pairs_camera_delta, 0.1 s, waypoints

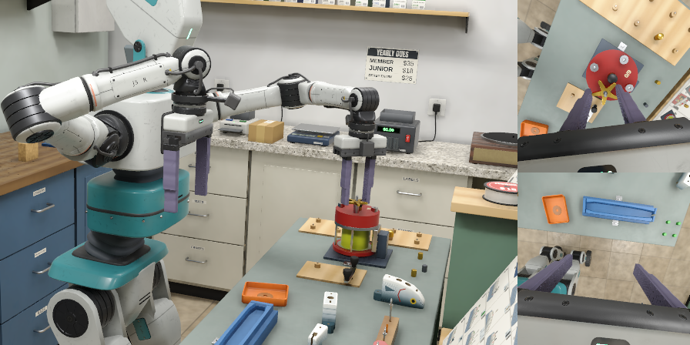R -140 48 1409, -5 97 23, -33 20 -92, 128. L 250 69 1877, -5 97 23, 93 -4 36, 50. Base. Camera 654, 5 -97 -23

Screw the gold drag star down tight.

R: position x=+0 y=+0 z=+0 rotation rx=+0.3 ry=+0.1 rz=-0.2 | L: position x=+0 y=-1 z=+3 rotation rx=-2.4 ry=+51.0 rz=+12.6 grip=-6 | base forward=+0 left=+0 turn_left=+0.0
